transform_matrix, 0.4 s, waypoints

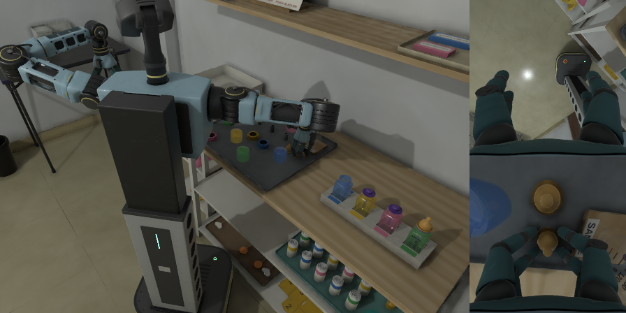R 341 -489 23, -1 0 -100, 84 -54 -1, 29, tips 19 -23 131, 19 22 131, -19 22 131, -19 -23 131. L 329 341 289, 0 0 -100, 0 -100 0, 112, tips 19 66 131, 19 -66 131, -19 -66 131, -19 66 131. Base. Camera -808 -388 893, 77 13 -62, 17 -99 0
right matrix: 0.543 0.840 -0.007 0.341 0.840 -0.543 0.000 -0.489 -0.003 -0.006 -1.000 0.023; gripper: 0.029; thumb: 0.019 -0.023 0.131; index: 0.019 0.022 0.131; middle: -0.019 0.022 0.131; ring: -0.019 -0.023 0.131
left matrix: 1.000 0.000 -0.002 0.329 0.000 -1.000 -0.001 0.341 -0.002 0.001 -1.000 0.289; gripper: 0.112; thumb: 0.019 0.066 0.131; index: 0.019 -0.066 0.131; middle: -0.019 -0.066 0.131; ring: -0.019 0.066 0.131
base: 0.000 0.000 0.000

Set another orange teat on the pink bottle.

right matrix: 0.543 0.840 -0.004 0.341 0.840 -0.543 0.000 -0.488 -0.002 -0.004 -1.000 0.021; gripper: 0.021; thumb: 0.019 -0.018 0.131; index: 0.019 0.018 0.132; middle: -0.019 0.018 0.132; ring: -0.019 -0.017 0.131
left matrix: 1.000 0.000 -0.002 0.329 0.000 -1.000 0.000 0.341 -0.002 0.000 -1.000 0.289
